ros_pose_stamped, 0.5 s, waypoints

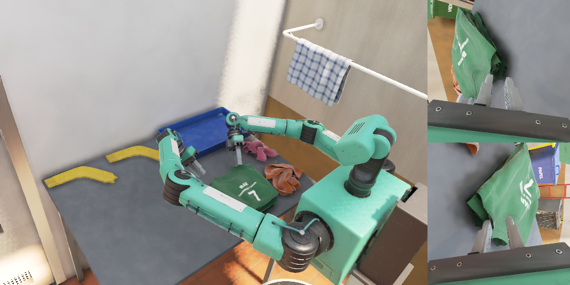R 588 -76 78, -70 40 -59, -51 30 80, 25. L 636 115 88, -66 -38 -65, 56 33 -76, 20. Base. Camera -153 866 1100, 55 -57 -61, -67 -74 9
right_pose: {position: {x: 0.5875, y: -0.0763, z: 0.0780}, orientation: {x: 0.445, y: -0.774, z: -0.390, w: 0.226}}
right_gripper: {position: 0.0255}
left_pose: {position: {x: 0.6356, y: 0.1153, z: 0.0882}, orientation: {x: -0.452, y: -0.786, z: 0.364, w: 0.211}}
left_gripper: {position: 0.0205}
base: {forward: 0.0000, left: 0.0000, turn_left: 0.000}

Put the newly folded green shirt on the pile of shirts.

right_pose: {position: {x: 0.5810, y: -0.0726, z: 0.0803}, orientation: {x: 0.445, y: -0.774, z: -0.389, w: 0.227}}
left_pose: {position: {x: 0.6356, y: 0.1155, z: 0.0881}, orientation: {x: -0.452, y: -0.786, z: 0.364, w: 0.211}}
base: {forward: -0.0001, left: 0.0000, turn_left: 0.000}
